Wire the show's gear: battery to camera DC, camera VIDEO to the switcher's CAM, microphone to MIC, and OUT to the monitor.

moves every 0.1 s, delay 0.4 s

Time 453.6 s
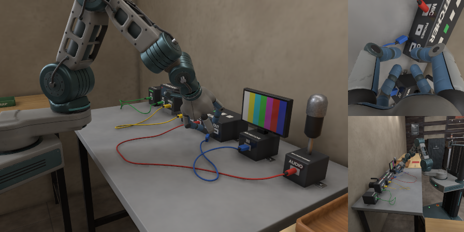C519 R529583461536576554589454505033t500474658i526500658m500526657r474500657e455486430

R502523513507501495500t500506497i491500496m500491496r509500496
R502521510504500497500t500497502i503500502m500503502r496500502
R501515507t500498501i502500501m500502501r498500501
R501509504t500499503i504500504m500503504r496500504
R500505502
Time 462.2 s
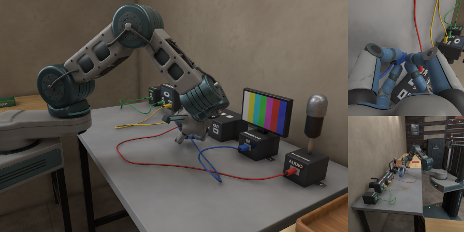C519 R510590465477563574554445564014t500476657i511500654m500509654r476500657e480506413

hold
hold
hold
hold
hold
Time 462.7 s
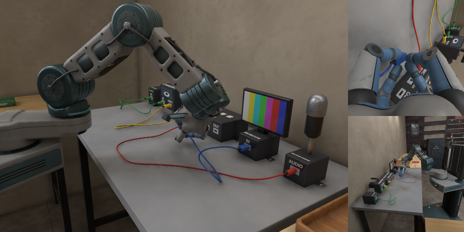C519 R510590465477563574554445564015t500475657i511500654m500510654r476500657e480506413

hold
hold
hold
hold
hold
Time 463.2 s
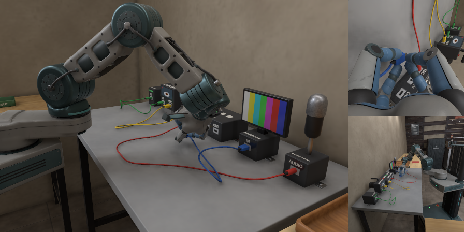C519 R510590465477563574554445564015t500475657i511500654m500510654r476500657e480506413

hold
hold
hold
hold
hold
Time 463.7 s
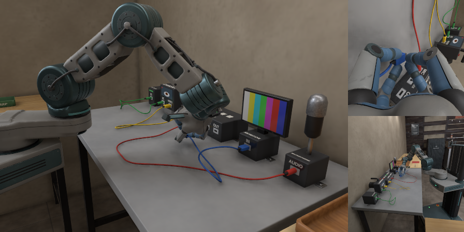C519 R510590465477563574554445564015t500475657i511500654m500510654r476500657e480506413

hold
hold
hold
hold
hold
hold
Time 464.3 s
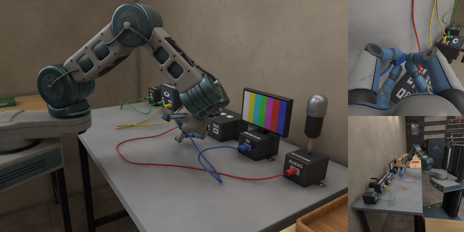C519 R510590465477563574554445564015t500475657i511500654m500510654r476500657e480506413

hold
hold
hold
hold
hold
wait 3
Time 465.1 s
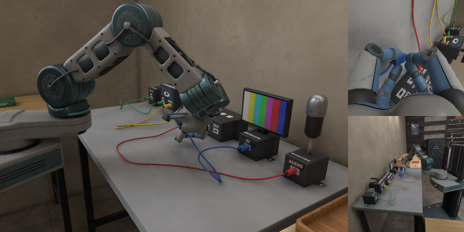C519 R510590465477563574554445564015t500475657i511500654m500510654r476500657e480506413

hold
hold
hold
hold
hold
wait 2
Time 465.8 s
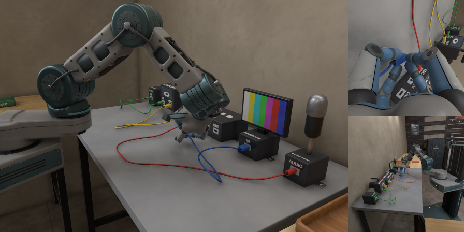C519 R510590465477563574554445564015t500476657i511500654m500510654r476500657e480506413

R502499500500505500500
R503498500499511500500
R503497500499515500500
R504497501500516499500t500507497i494500497m500494497r512499495
R505497500500517499500i496500497m500496497r511499495
R505497500499518500500t500506497r511499495
R505497501499518500500r511499495
R505497501500518500500t500507497i494500497m500495497r512499494
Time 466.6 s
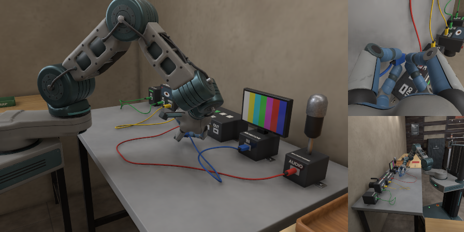C519 R512589465487563576562446556015t500476657i511500654m500510654r476500657e476502414

R505498501500518500500t500506498i496500498m500496498r511499495
R504498501499518500500r511499495
R504499501499518499500
R505499501499517499500r510499496
R505500501500517500500r510499496
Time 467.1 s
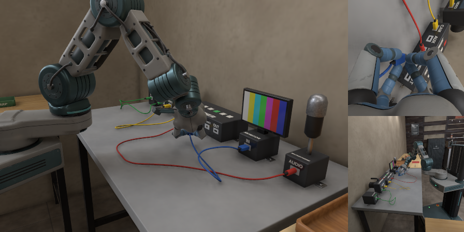C519 R515588466512564576577445533015t500476656i511500654m500509654r476500657e468494416

R505500502500518500500r510499496
R505500501499518500500r510499496
R505500501499518500500t500508496i493500496m500493496r513499494
R505500502500518499500t500510496i490500495m500491495r516499493
R506501503500518499500t500512495i488500493m500488493r518499491e486497524
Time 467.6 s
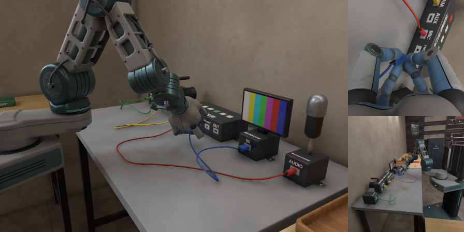C519 R519587466536564568583445508015t500476657i511500654m500510654r476500657e460489422

R507502503499518500500t500509496i491500495m500491495r516499492e485499529
R509502505499517500500t500511496i489500494m500489494r518499491e487500529
R514502507499513500500t500512494i486500492m500487492r521499489e493503526
R518504509500509500500t500514493i484500490m500484490r523499487
R516503509t500515493i483500489m500484489r524499487
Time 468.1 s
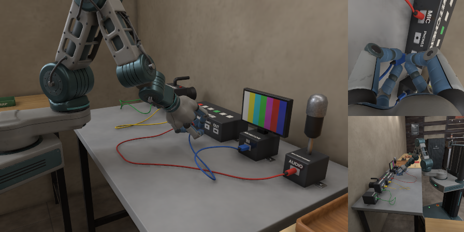C519 R522588466557564552581444480013t500476656i511500653m500509653r477500656e453486431

R510501506r524499486
R504499503t500512495i486500492m500487492r521499489
Rt500507498i494500497m500495497r513499494
Rt500505499i497500499m500498499r510499496
Rt500506498r510499495
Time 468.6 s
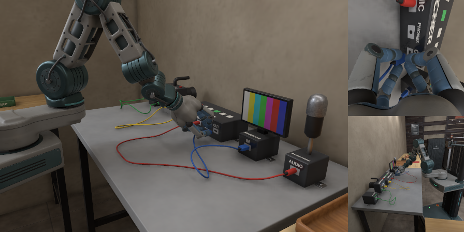C519 R530589470566564539575444465012t500477656i510500653m500508653r477500656e451488443

Ri496500498m500496498r510499495
Rr510499496
Rr510499496
hold
Rr510499495
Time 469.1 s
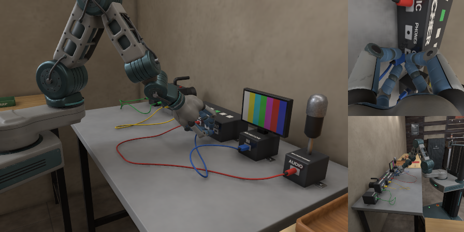C519 R531589471566564539575444465015t500475657i511500654m500509654r476500657e451488443

Rr510499495
Rr510499495
Rr510499496
Rr510498496
Rr510498496
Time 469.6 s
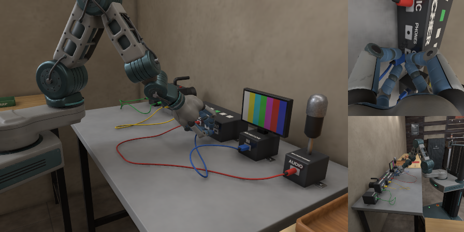C519 R531589471566564539575444465015t500475657i511500654m500509654r476500656e451488443

Rr510498496
Rr509498496
Rr509498496
Rr509498496
Rr509498496
Rr509498496
Rr509498496
Rr509498496
Rr509498496
Rr509498496
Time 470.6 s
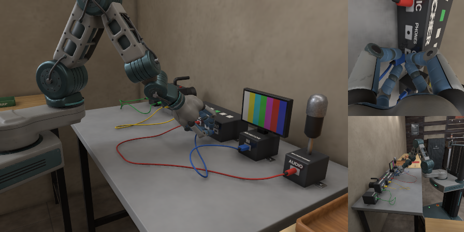C519 R531589471566564539575444465015t500476657i511500654m500509654r477500656e451488443

R502501499504499501500r509498497
R503501499509497503500r509498497
R504500499508497503500t500508497i494500497m500495497r510498496
R503500500r510498496
R502500502t500507497i496500497m500496498r509497496
R503500502r509497496
R504500502r509497496
R504500503r509497496
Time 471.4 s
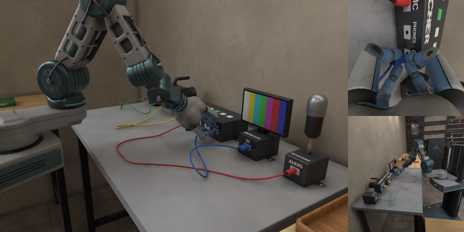C519 R532589470563563546578450462014t500476657i511500654m500509654r477500656e455489439

Rt500508496i493500496m500493496r513497494
Rt500510496i490500495m500491495r516497493
Rt500511495i488500493m500488493r519498491
Rt500513494i486500492m500487491r521498489
Rt500515493i483500489m500483489r525498487
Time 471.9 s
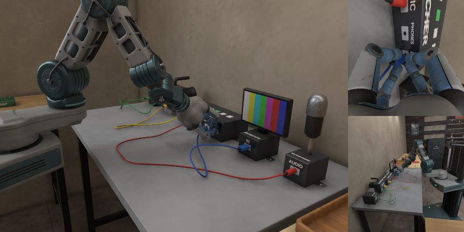C519 R533589471562563547578450462014t500476657i512500654m500509654r476500657e456490439

R500500500m500484489r525498486
R498500499r525498487
R497500499r525498487
R497498500t500511495i489500494m500490494r518498491
R498498500t500506498i497500499m500498499r510497496
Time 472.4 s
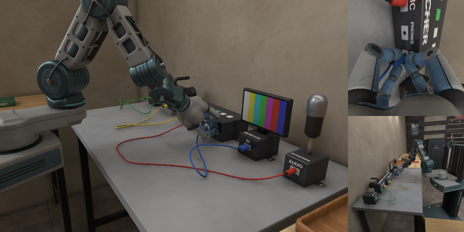C519 R533589471562563546578450462012t500476656i511500653m500508653r476500656e456490439

Rr510497496
Ri496500498r511497495
Rr511497495
Rr511497495
R501500500r511497495
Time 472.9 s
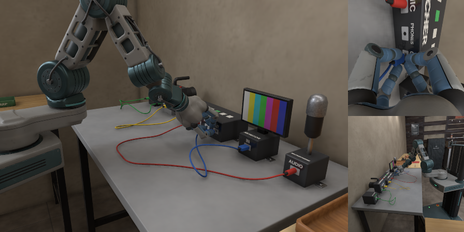C519 R532589471563562547578450462013t500476656i511500654m500508653r476500657e455489439

R502500501r511497495
R503500501r511497495
R503500502r511497495
Rr511497495
Rr511497495
Rt500509496i493500496m500493496r514497494
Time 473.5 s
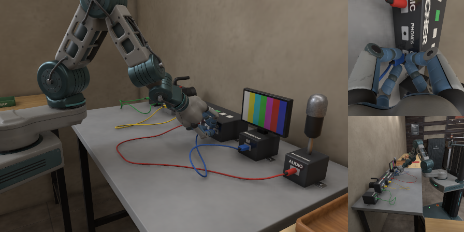C519 R532589471563562547578450462015t500475657i512500654m500509654r475500657e455490439

Rt500510495i490500494m500491494r516498492
Rt500513494i487500492m500487492r520498490
R502500501501500499500t500511495i488500493m500489493r519498491
R503500502501500498500t500506498i496500498m500497499r511497496
R505500503502500496500t500507497i494500497m500495497r514498494
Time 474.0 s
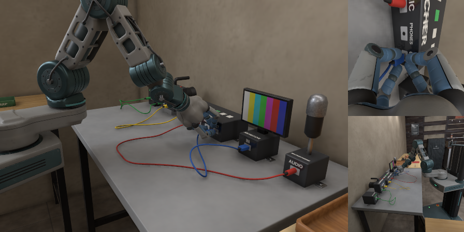C519 R533589471563563547578450462014t500476657i512500654m500509654r475500657e456490439

R505500504503500495500t500510496i491500495m500492495r516498492
R505501504504500494500t500512495i488500493m500489493r519498491
R506501504505501492500t500513494i486500491m500487491r521498489
R505501504505501492500t500515493i484500490m500485490r524498488
R506501504504500493500i483500489m500484489r524498487
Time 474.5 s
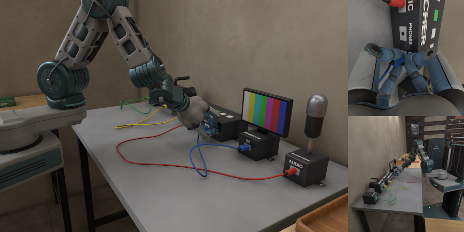C519 R533589472564560547577449462014t500476656i511500654m500509654r476500657e457491439

R506500504503500496500m500484490r524498487
R506500504t500515493
R506500504501500498500
hold
hold
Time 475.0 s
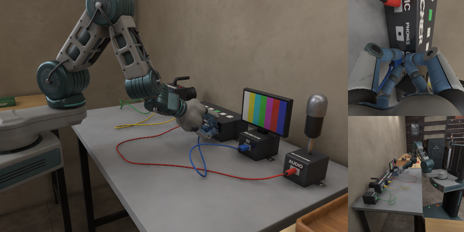C519 R534589472570550550571444457012t500477656i511500653m500508652r476500656e461495434

R503500502
R500500501
R499501500r520500490
R498501500m500485490
Rt500507497i491500494m500493495r514500494
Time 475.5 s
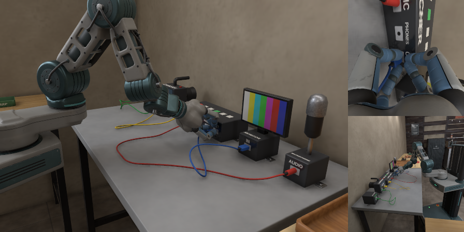C519 R534589472571549551570444456011t500478655i511500653m500507653r476500656e462496433

R499501499t500499501i505500501m500508502r502500500
Rt500493503i516500504m500519505r493500503
R499500500t500492503i516500504m500519505r492500503
Rt500492502m500514503r490500503
Rt500494501i509500502m500511502r492500502
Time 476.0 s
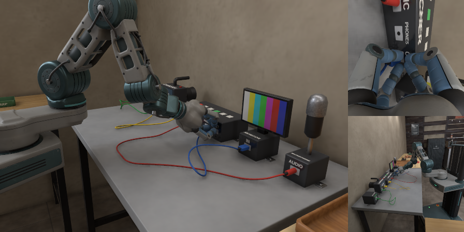C519 R534589472572548551569443456009t500480655i511500653m500508653r480500655e462496433

Rt500499500i508500502m500511503
Rt500501500i508500502m500511503r499500500
R501501501498502498500i508500503m500511504r502500500
R499502500497503497500i508500503m500512504
R497503500496503496500t500501500
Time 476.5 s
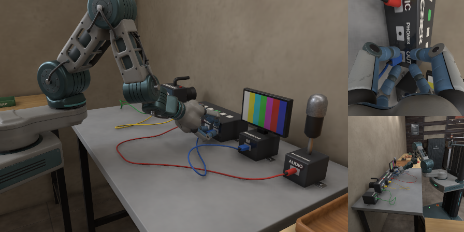C519 R533589472571548551570443456032t500471658i524500656m500522655r471500658e462496432

R497502500497503497500i506500502m500510503
R499501500r501500499
R500500500499501499500i501500500m500505501
Ri498500499m500503501
Ri497500499m500501501
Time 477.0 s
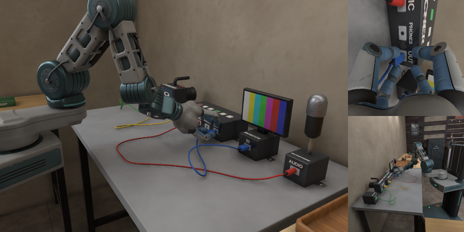C519 R532590471574547547566439456038t500472658i530500658m500529658r471500658e462497433

Ri496500499m500500501
R501501501m500499500
R500503502t500507499i493500499m500493499r505500500
R500503502t500513500i487500500m500485499r511500500
Rt500507500i488500500m500485499r499500500
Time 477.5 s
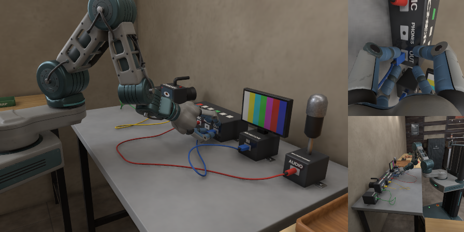C519 R532590471576547545564437456041t500472658i531500658m500533659r472500657e462497434

Rt500503498i497500498m500495497r505500497
Rt500509493i491500493m500490493r517500491
Rt500515491i483500488m500483488r527500487
Rt500517491i481500488m500481488r528500486
R500500500i488500492m500488492
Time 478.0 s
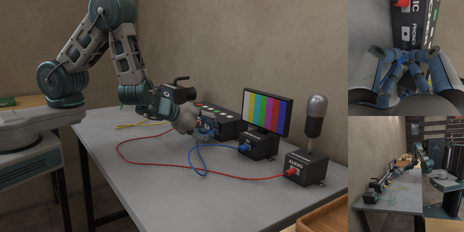C519 R531591471576547545564437456023t500477659i518500658m500519658r473500659e462497434

Ri491500494m500491494r526500486
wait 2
R502499501498498504500
R503497501496496508500
R505497502
R506499503
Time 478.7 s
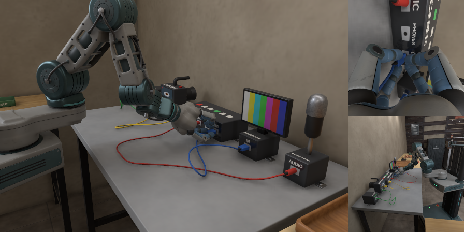C519 R532591471576547545564437456013t500478656i509500650m500510651r475500657e462498434

R506499504
R508499505500500500500
R509500505
R509500506
hold
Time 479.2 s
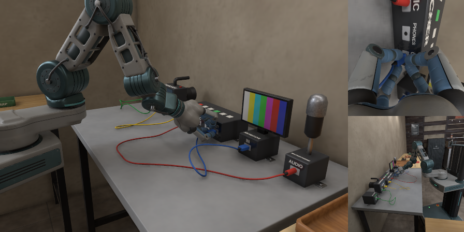C519 R533590471571554545570441461013t500478656i509500650m500510651r475500657e459493437

hold
hold
R503500502
R500500501
R499500500
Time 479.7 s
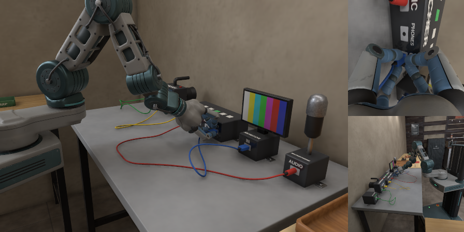C519 R534590472570555545571441461013t500478656i509500650m500510651r475500656e459493438

R498500499
hold
hold
R499500500t500515493r526501487
R500500501t500511495i493500496m500493496r520501491
Rt500504499i498500499m500498499r507500498
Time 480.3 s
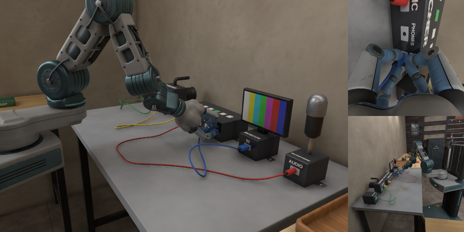C519 R533590472571554545570441461013t500478656i509500650m500510651r475500657e459493438

Rt500499500i501500500m500501500r499500500
R498500499t500497500i503500500m500503500r497500500
R496500498
R494496496r499500499
R492490494
R489481486
R487475480t500499500i508500503m500508503r502500500e472484496
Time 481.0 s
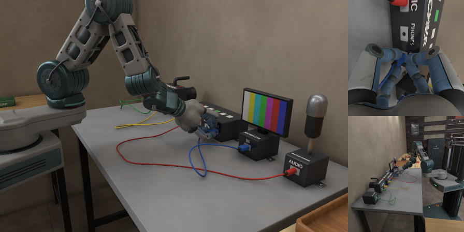C519 R533590472571554545570441461017t500476657i512500651m500512651r472500658e459493437

R491481484t500498501i512500505m500511505r501500501e478490498
Rt500498501i512500505m500512505e491497500
R501500499t500498501i509500504m500508504
Rm500505502
Ri503500501m500503501
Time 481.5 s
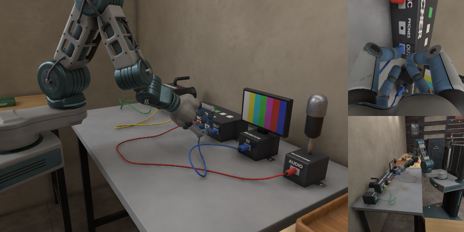C519 R528583466571554545570441461021t500474657i514500651m500514651r471500657e451488436

Ri502500501
R498494498t500488500i513500501m500513501r488500500
R492483496t500483500i518500501m500518501r483500500e479492509
R486473493i515500500e465490516
R481466493499500501500e458486520
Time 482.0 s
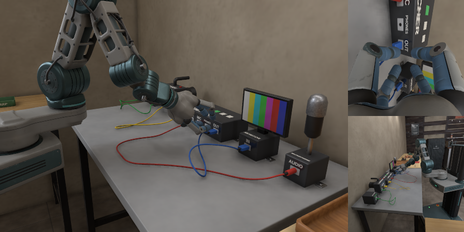C519 R527581465571554545570441461036t500472658i527500657m500527657r472500658e449487435

R476466491498501502500e454486523
R472469491497501504500e453487527
R467473492497501506500e453491528
R465475492496501507500
R466478493496502506500
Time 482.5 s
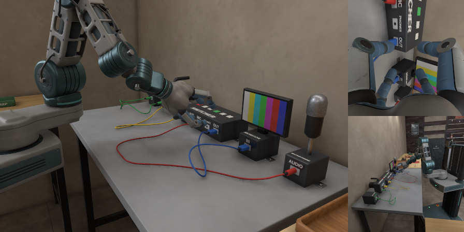C519 R522571462571554545571441461069t500456658i544500658m500544658r456500658e436482441

R470482494497502506500
R479488496498501505500
R490495498
hold
hold
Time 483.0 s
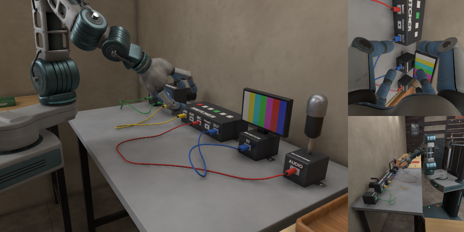C519 R505557457567563540574445462071t500455658i544500658m500545658r455500658e412478455

hold
hold
hold
hold
hold
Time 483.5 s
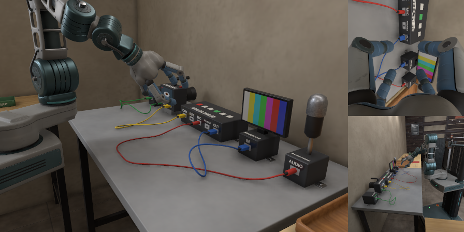C519 R499554456564567538576447463071t500455658i545500658m500545658r455500658e407477460

hold
hold
hold
hold
hold
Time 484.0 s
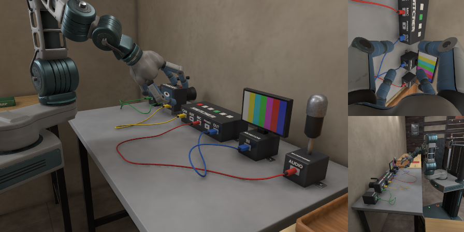C519 R499554456564567538576448463071t500455658i545500658m500545658r455500658e407477460

hold
hold
hold
hold
hold
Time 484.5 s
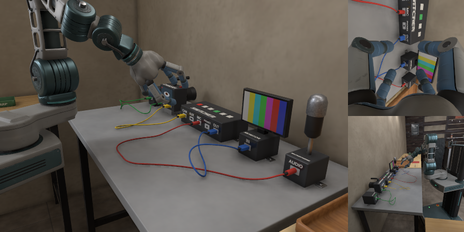C519 R499554456564567538576448463071t500455658i545500658m500545658r455500658e407477460

done
